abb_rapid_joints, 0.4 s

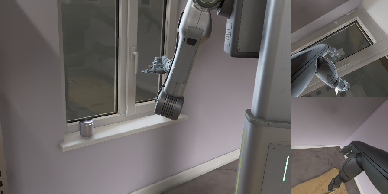R joints 34 54 99 50 -92 17, 688 -491 515, -1 0 -100, 100 0 -1, 114, tips 18 -13 147, 25 124 148, 5 125 149, -15 125 145, -33 123 122. L joints -4 15 120 -45 -57 -31, 540 536 361, 20 96 -18, -98 20 0, 100, tips 18 3 148, 28 -114 149, 7 -114 149, -12 -48 79, -26 -47 71. Torso joints 784. Camera -957 330 635, 95 14 -28, 15 -99 4
T_ROB_R: MoveAbsJ [34.1,53.7,99.3,50.2,-91.7,16.8], vmax, fine, tool0;
T_ROB_R: g_MoveTo 114.2;
T_ROB_R: Set_thumb [17.7,-12.6,147.0];
T_ROB_R: Set_index [25.1,124.1,148.4];
T_ROB_R: Set_middle [4.7,124.6,149.1];
T_ROB_R: Set_ring [-14.9,125.1,144.7];
T_ROB_R: Set_little [-33.4,123.0,122.4];
T_ROB_L: MoveAbsJ [-4.1,14.7,120.4,-44.9,-56.8,-30.6], vmax, fine, tool0;
T_ROB_L: g_MoveTo 100.1;
T_ROB_L: Set_thumb [17.7,3.4,147.9];
T_ROB_L: Set_index [28.5,-114.5,149.1];
T_ROB_L: Set_middle [7.4,-114.4,148.9];
T_ROB_L: Set_ring [-11.5,-48.2,79.0];
T_ROB_L: Set_little [-25.7,-46.9,70.7];
Set_torso [784.4];

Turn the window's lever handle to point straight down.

Stop;
